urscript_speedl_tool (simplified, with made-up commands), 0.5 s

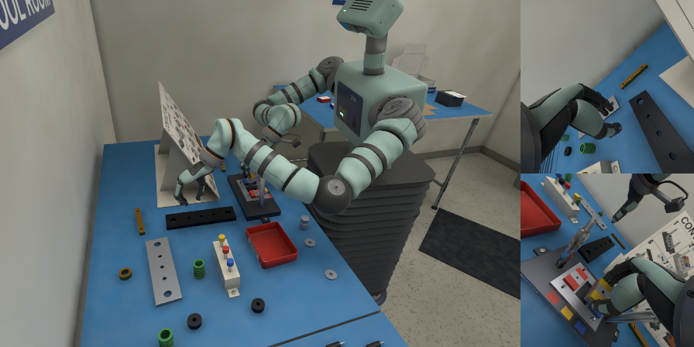R 24 532 846, 0 100 0, -90 0 -44, 34, tips 13 15 104, 17 62 105, 3 62 105. L -144 511 665, 1 100 1, 87 -1 50, 24, tips 13 -22 104, 18 -58 105, 4 -58 105. Base. Camera 619, 4 53 85, 100 -7 0

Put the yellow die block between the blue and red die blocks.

right: speedl(in_tool([0.012, 0.018, 0.019, 0.01, 0.00, 0.17]), a=5)
right: rq_move(193)
right: set_thumb([0.000, 0.000, 0.000])
right: set_index([0.000, 0.000, 0.000])
right: set_middle([0.000, 0.000, 0.000])
left: speedl(in_tool([0.000, -0.003, 0.017, 0.00, 0.00, 0.00]), a=5)
left: rq_move(180)
left: set_thumb([0.000, 0.003, 0.000])
left: set_index([0.000, -0.001, 0.000])
left: set_middle([-0.001, 0.000, 0.000])
set_base([0.000, 0.000, 0.000])
